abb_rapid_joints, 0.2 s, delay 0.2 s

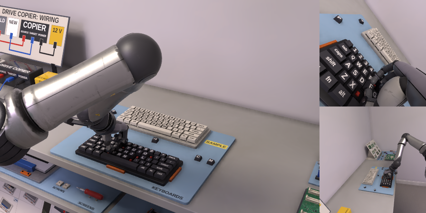R joints 125 42 28 132 36 50 -68, 437 -130 29, 1 0 -100, 100 -1 1, 6, tips 14 25 91, 15 50 91, 5 37 53, -8 36 47. Torso joints 730. Base. Camera -289 -711 671, 75 45 -48, 50 -87 -2
MoveAbsJ [125.5,42.4,27.7,131.8,36.1,50.0,-68.0], vmax, fine, tool0;
g_MoveTo 5.8;
Set_thumb [14.4,25.1,90.8];
Set_index [15.2,49.6,91.5];
Set_middle [5.4,37.3,53.1];
Set_ring [-8.2,35.6,46.6];
Set_torso [730.0];
Set_base [0.0,0.0,0.0];

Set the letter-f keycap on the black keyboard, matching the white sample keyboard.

MoveAbsJ [126.3,41.6,27.5,131.0,39.1,48.4,-69.6], vmax, fine, tool0;
g_MoveTo 8.7;
Set_thumb [14.6,22.1,90.8];
Set_index [15.3,51.7,91.8];
Set_middle [5.4,37.4,53.1];
Set_ring [-8.2,35.7,46.5];
Set_base [-0.1,0.1,0.0];
